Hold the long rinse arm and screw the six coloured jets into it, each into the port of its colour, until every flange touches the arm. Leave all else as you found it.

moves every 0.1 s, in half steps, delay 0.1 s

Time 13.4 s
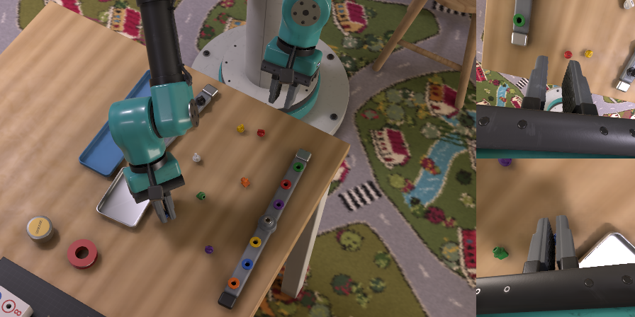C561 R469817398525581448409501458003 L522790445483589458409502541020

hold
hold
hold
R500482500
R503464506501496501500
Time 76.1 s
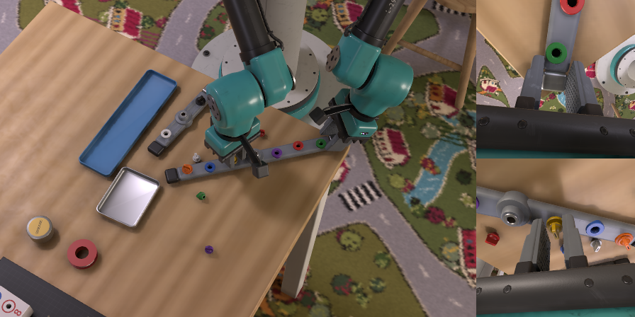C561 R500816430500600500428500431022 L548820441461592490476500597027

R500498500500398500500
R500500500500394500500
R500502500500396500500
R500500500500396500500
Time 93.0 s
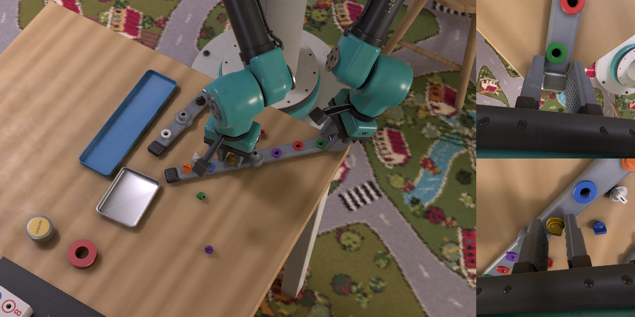C561 R500816430500600500402500519022 L548820441461592490476500597027

R500500500499406501500
R500500500500442500500
hold
hold
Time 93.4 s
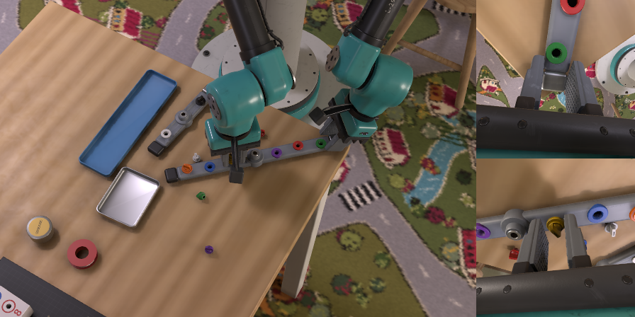C561 R500816430500600500403500475022 L548820441461592490476500597027

R500500500500500500478
hold
hold
hold
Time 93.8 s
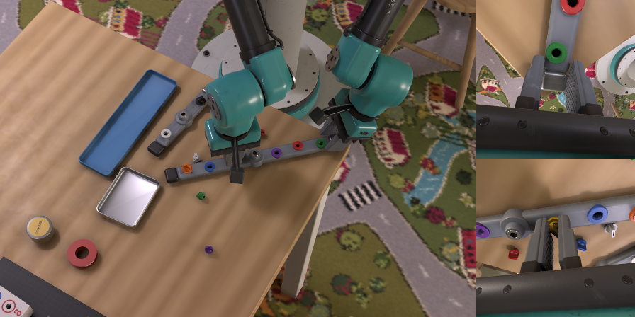C561 R500816430500600500403500475004 L548820441461592490476500597027

hold
hold
hold
R500500500500528500500
R500500500500570500500
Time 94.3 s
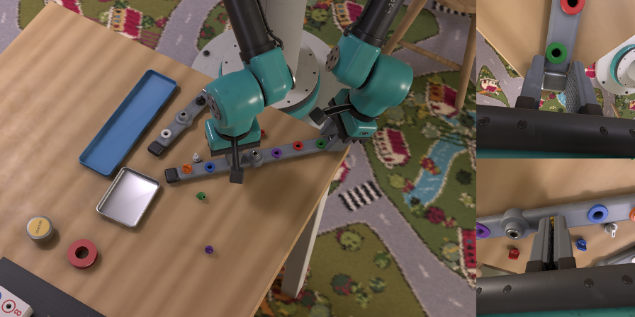C561 R500816430500600500400500491003 L548820441461592490476500597027

R500500500500598500500
R499500499500604500500
R499500499500606500500
R500500500500606500500
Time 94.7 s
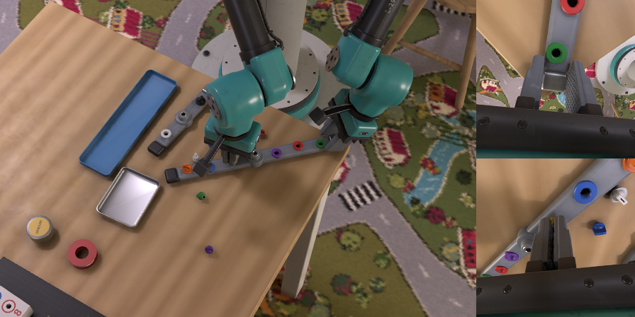C561 R500816430500600500417500556003 L548820441461592490476500597027

R500500500500604500500
R500500500500606500500
R500500500500604500500
R500500500500604500500
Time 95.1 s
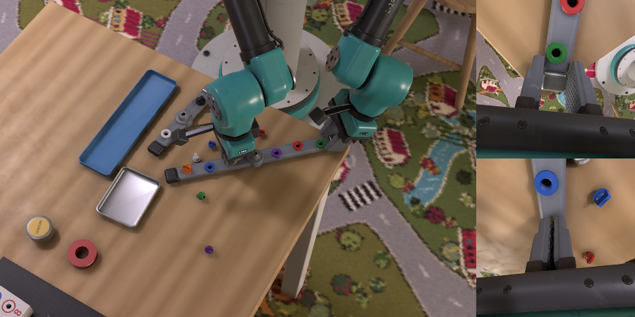C561 R500816430500600500482500598003 L548820441461592490476500597027

R500500500500604500500
R500500500500604500500
R500500500500606500500
R500500500499604499500
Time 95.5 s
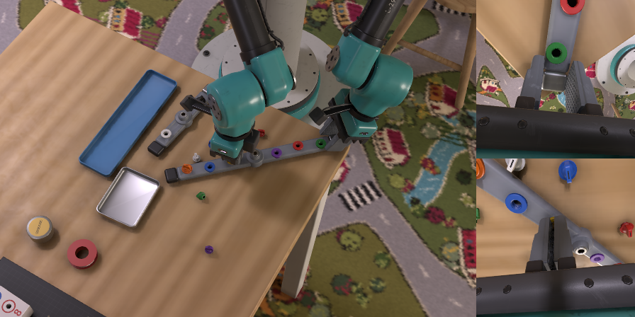C561 R500816430499600500557500582003 L548820441461592490476500597027

R500500500499606499500
R499500499500606500500
R499500499500606500500
R500500500500604500500
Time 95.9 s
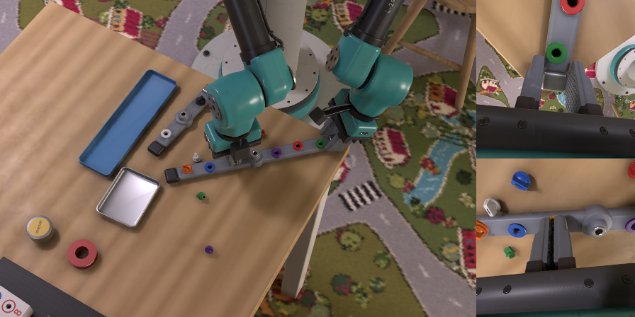C561 R500816430500600500599500517003 L548820441461592490476500597027

R500500500499606499500
R500500500499604499500
R500500500500604500500
R500500500500604500500
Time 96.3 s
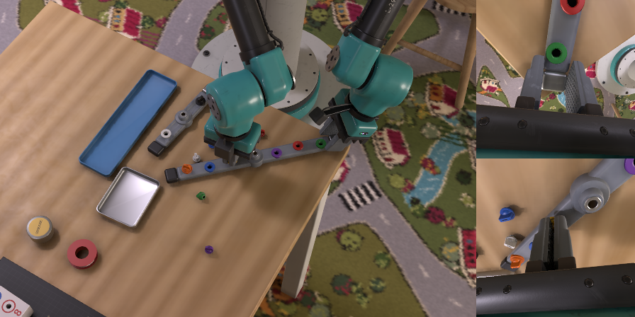C561 R500816430500600500581500441003 L548820441461592490476500597027

R500500500500602500500
R500500500500606500500
R500500500500604500500
R500500500499606499500
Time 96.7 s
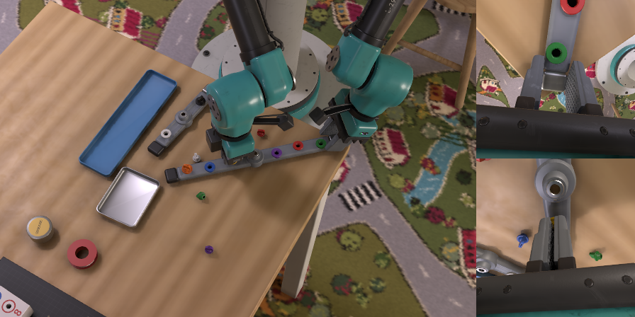C561 R500816430500600500515500401003 L548820441461592490476500597027

R500500500499604499500
R500500500500606500500
R500500500500604500500
R500500500500592500519
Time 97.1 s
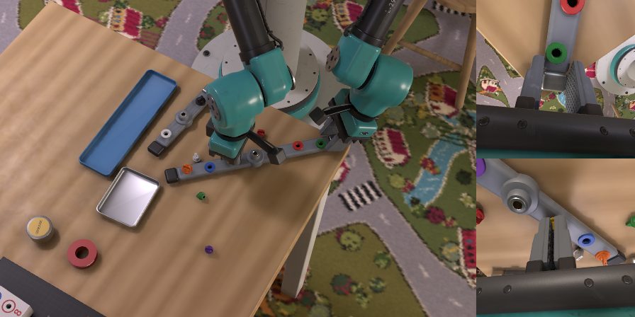C561 R500816430500600500440500420003 L548820441461592490476500597027

R500500500500554500500
R500500500500506500500
R500500500500450500500
R500500500500412500500
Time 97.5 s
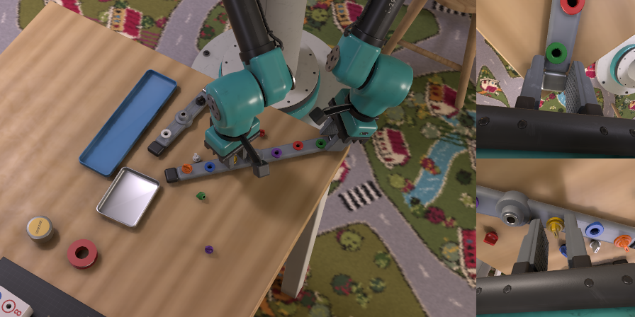C561 R500816430500600500434500425022 L548820441461592490476500597027

R500500500500396500500
R500500500500396500500
R500500500499392501500
R500500500499394501500
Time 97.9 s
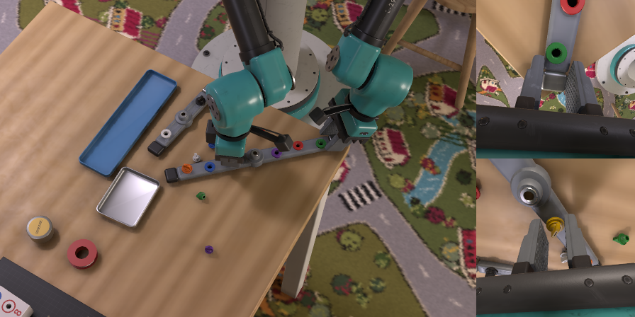C561 R500816430500600500517500402022 L548820441461592490476500597027

R500500500500394500500
R500500500500396500500
R500500500500396500500
R500500500501394501500
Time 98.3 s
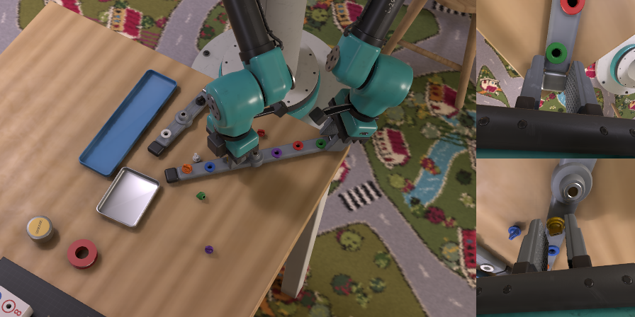C561 R500816430500600500576500436022 L548820441461592490476500597027

R499500499501396501500
R500500500500394500500
R500500500500394500500
R500500500500396500500
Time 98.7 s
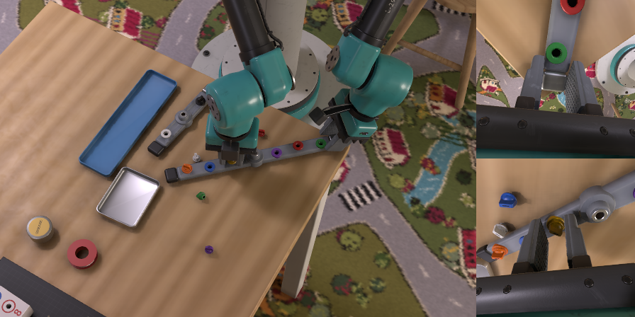C561 R500816430500600500600500510022 L548820441461592490476500597027

R500500500500396500500
R500500500500394500500
R500500500499394501500
R500500500499396501500
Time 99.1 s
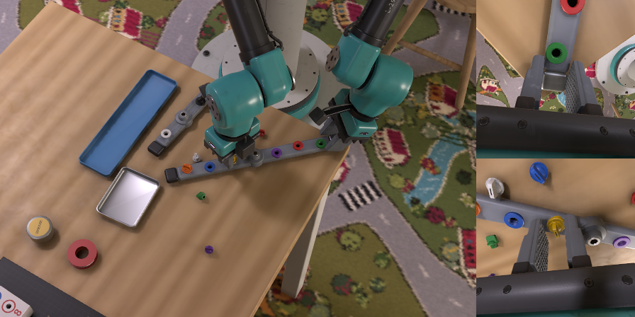C561 R500816430500600500563500577022 L548820441461592490476500597027

R500500500500394500500
R500500500500394500500
R500500500500396500500
R500500500500396500500
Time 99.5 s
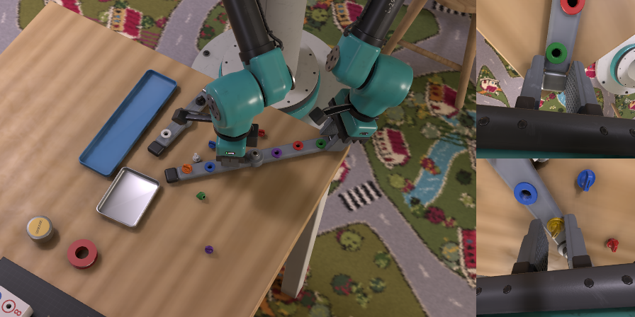C561 R500816430500600500488500599022 L548820441461592490476500597027

R500500500500396500500
R500500500500394500500
R500500500499396501500
R500500500499394501500
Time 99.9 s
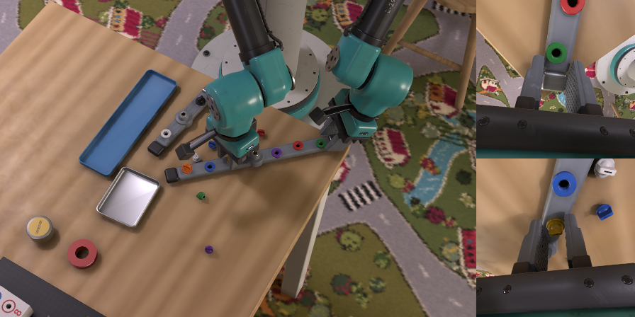C561 R500816430500600500421500561022 L548820441461592490476500597027

R500500500500396500500
R500500500500394500500
R500500500500398500500
R500500500500430500500
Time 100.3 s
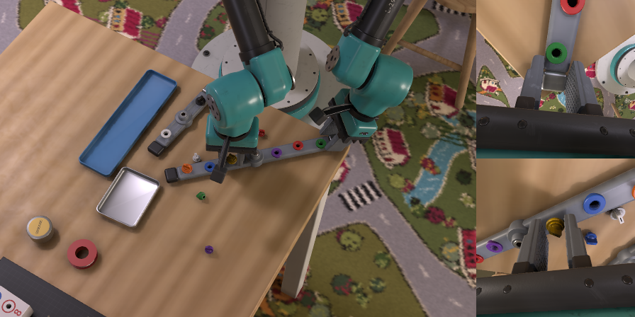C561 R500816430500600500401500487022 L548820441461592490476500597027

R500500500500474500500
R500500500
hold
R500500500500500500478
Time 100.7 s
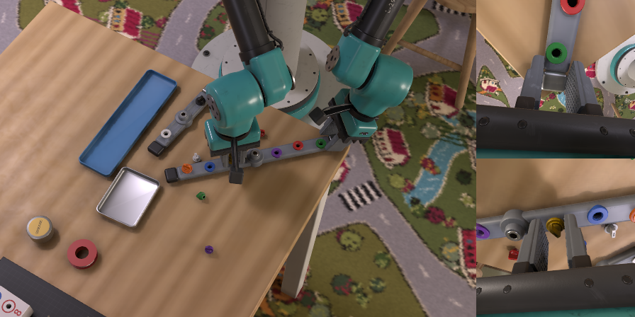C561 R500816430500600500403500476022 L548820441461592490476500597027

hold
hold
hold
R500500500500504500500
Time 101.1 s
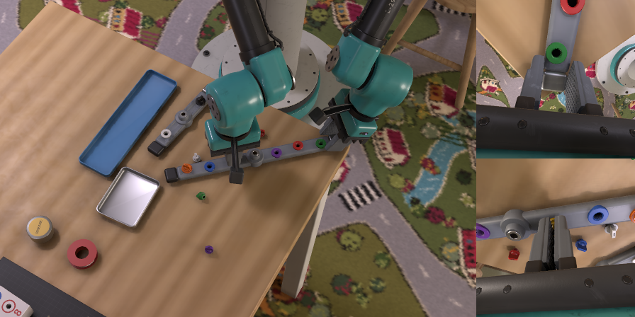C561 R500816430500600500403500475003 L548820441461592490476500597027

R500500500500536500500
R500500500500578500500
R500500500500600500500
R500500500500604500500
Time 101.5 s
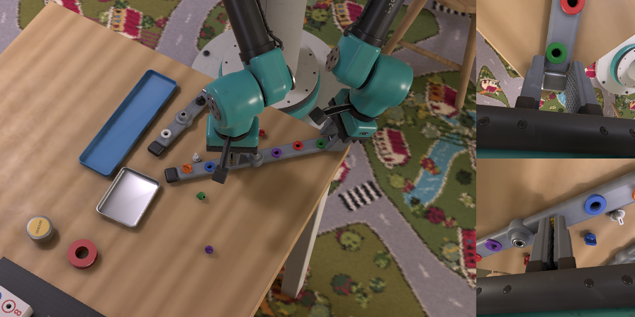C561 R500816430500600500403500523003 L548820441461592490476500597027

R500500500500602500500
R500500500500602500500
R500500500500604500500
R500500500500602500500
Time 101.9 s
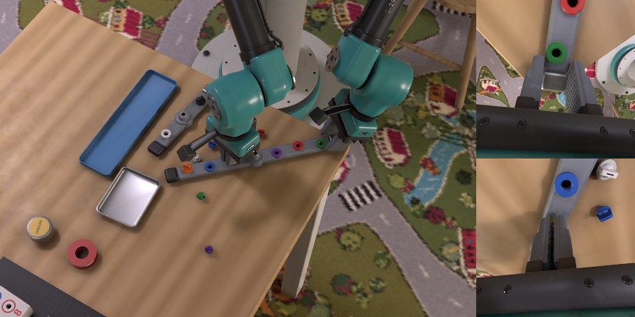C561 R500816430500600500447500585003 L548820441461592490476500597027

R500500500500600500500
R500500500501602499500
R500500500501602499500
R500500500500602500500
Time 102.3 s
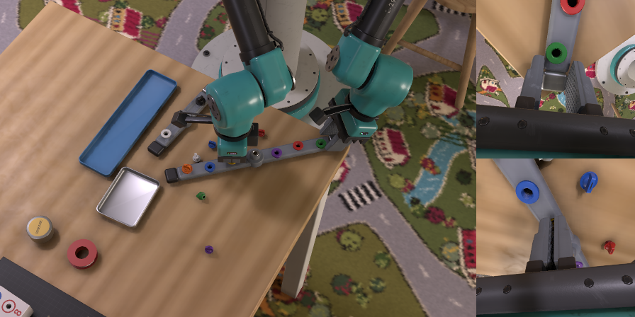C561 R500816430500600500521500598003 L548820441461592490476500597027

R500500500500602500500
R501500499500602500500
R500500500500602500500
R500500500499600499500
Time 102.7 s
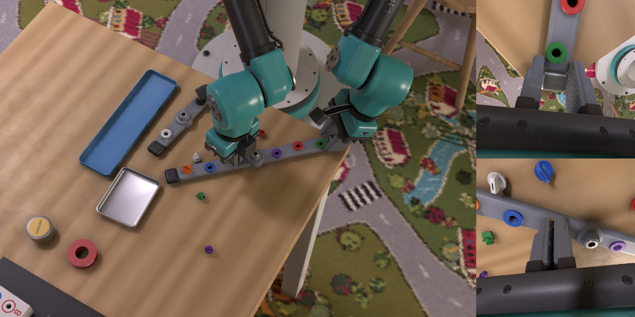C561 R500816430500600500583500556003 L548820441461592490476500597027

R500500500499604499500
R500500500500602500500
R500500500500600500500
R500500500500602500500
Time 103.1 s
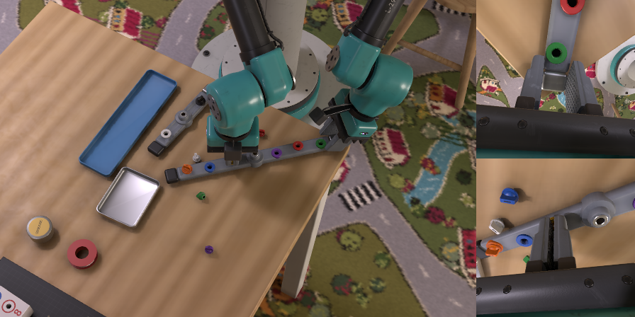C561 R500816430500600500598500482003 L548820441461592490476500597027

R499502499500602500500
R499502499500602500500
R500500500500602500500
R500502500500602500500
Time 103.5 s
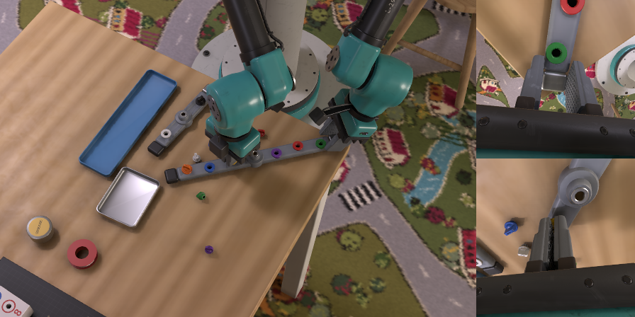C561 R500816430500600500558500419003 L548820441461592490476500597027

R500502500500602500500
R499502499500588500500
R500500500500570500500
R500500500499554501500
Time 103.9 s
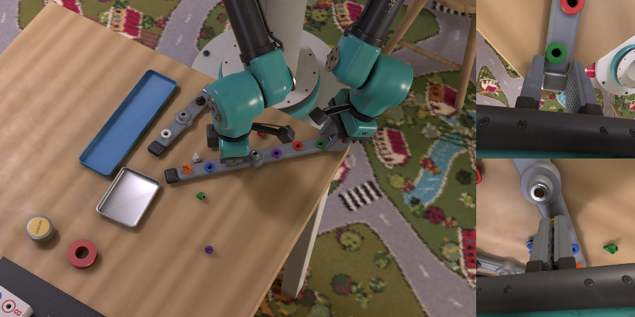C561 R500816430500600501496501400003 L548820441461591490476500597027

R500500500499544501500
R499500499500532500500
R499500499500520500500
R500500500500512500500
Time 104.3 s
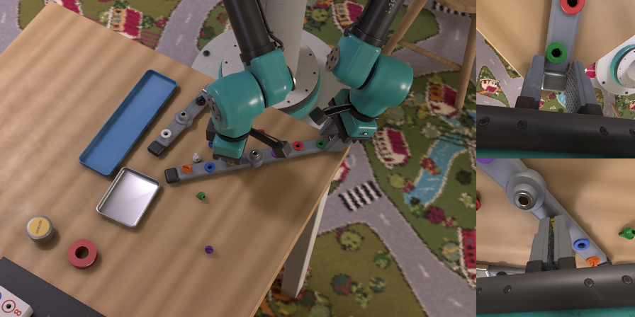C561 R500816430500600500470500405003 L548820441461591490476500597027

R500500500500510500500
R500500500500512500500
R500500500500498500500
hold
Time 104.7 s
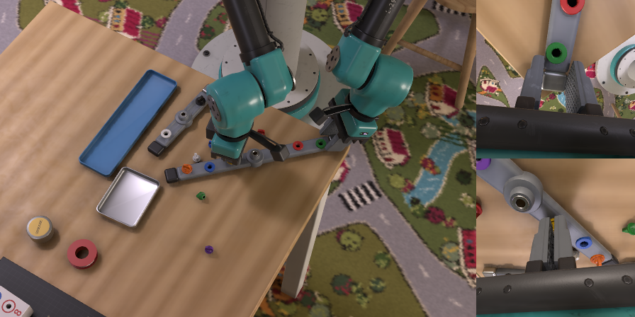C561 R500816430500600500468500405003 L548820441461591490476500597027

hold
hold
hold
R500500500500524500500
R500500500500548500500
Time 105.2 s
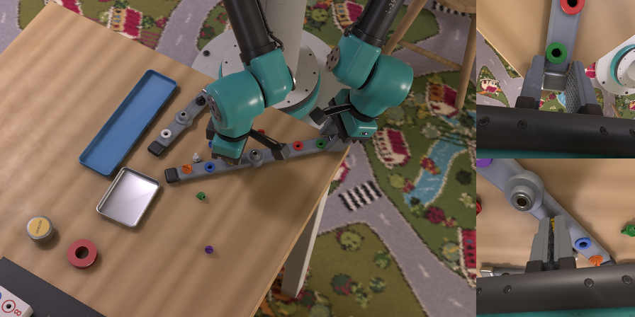C561 R500816430500600500462500407004 L548820441461591490476500597027

R500500500500496500500
hold
hold
hold
